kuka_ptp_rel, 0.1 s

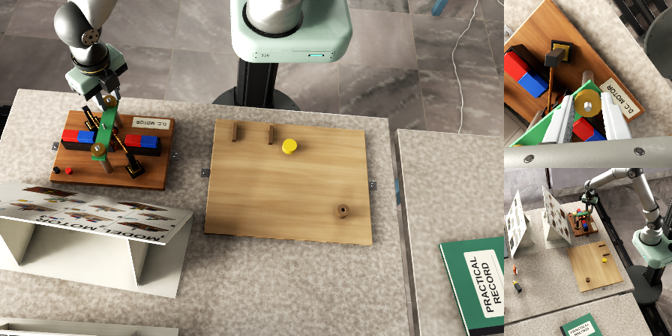R joints 55 26 5 104 -3 49 -97, 350 -393 120, 0 0 -100, -74 67 0, 29. Torso joints 486. Base. Camera 911 -157 923, -43 8 -90, 5 100 6

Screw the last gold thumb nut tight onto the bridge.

PTP_REL {A1 -2.18, A2 0.01, A3 -2.75, A4 0.00, A5 1.58, A6 0.00, A7 10.93}
GRIP(0.0)
